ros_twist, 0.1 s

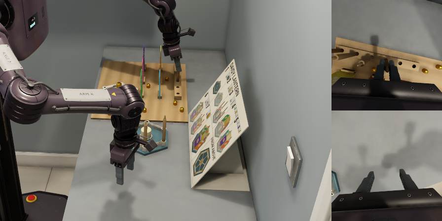R 481 -231 96, -1 0 -100, -19 -98 0, 64. L 536 468 94, 25 8 -97, 31 -95 0, 11. Base. Camera 768 -1345 1123, -12 82 -57, 98 18 4

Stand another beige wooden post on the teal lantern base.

right_twist: {linear: {x: 0.000, y: 0.000, z: 0.000}, angular: {x: 0.00, y: 0.00, z: 0.00}}
right_gripper: {position: 0.064}
left_twist: {linear: {x: 0.003, y: 0.005, z: 0.087}, angular: {x: 0.00, y: 0.00, z: 0.00}}
left_gripper: {position: 0.000}
cmd_vel: {linear: {x: 0.000, y: 0.000}, angular: {z: 0.00}}
